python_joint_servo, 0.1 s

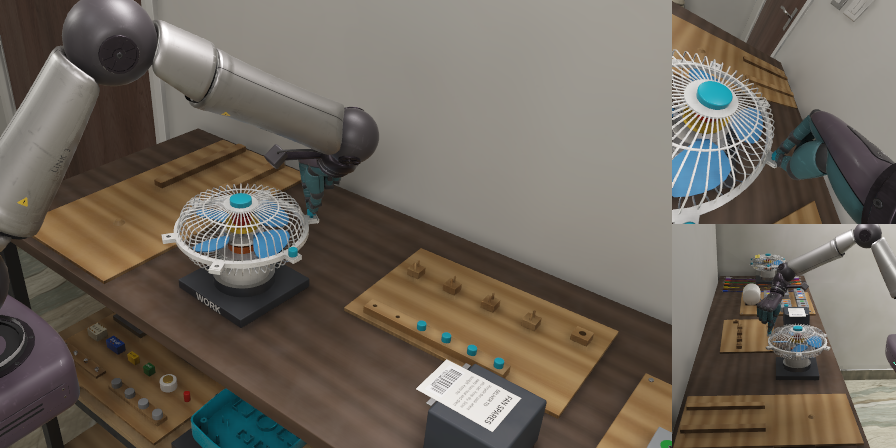R joints 30 38 5 81 49 64 -107, 593 -104 151, 10 12 -99, 54 83 15, 0, tips 14 42 123, 16 53 126, 7 44 69, -10 41 61, -21 41 55. Torso joints 635. Base. Camera -213 -782 751, 68 52 -52, 63 -78 3
arm.servo_j([0.519, 0.660, 0.084, 1.419, 0.851, 1.112, -1.866])
arm.gripper.move(0.000)
arm.move_thumb(0.014, 0.042, 0.123)
arm.move_index(0.016, 0.053, 0.126)
arm.move_middle(0.007, 0.044, 0.069)
arm.move_ring(-0.010, 0.041, 0.061)
arm.move_little(-0.021, 0.041, 0.055)
torso.move(0.635)
base.move(0.000, 0.000, 0.000)

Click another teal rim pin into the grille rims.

arm.servo_j([0.526, 0.678, 0.080, 1.433, 0.845, 1.099, -1.884])
arm.gripper.move(0.001)
arm.move_thumb(0.016, 0.047, 0.122)
arm.move_index(0.018, 0.043, 0.123)
torso.move(0.634)
